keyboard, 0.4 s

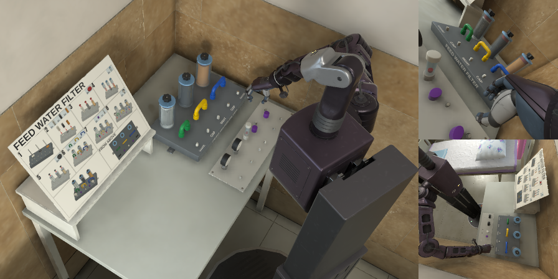R 274 1401 1239, 0 100 0, -96 0 28, 34, tips 13 16 105, 20 63 106, 5 63 105, -8 34 56, -18 33 50. Base. Camera 1475, 5 80 60, 100 -7 0

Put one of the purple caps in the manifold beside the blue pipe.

> d6 f2 s3 q1
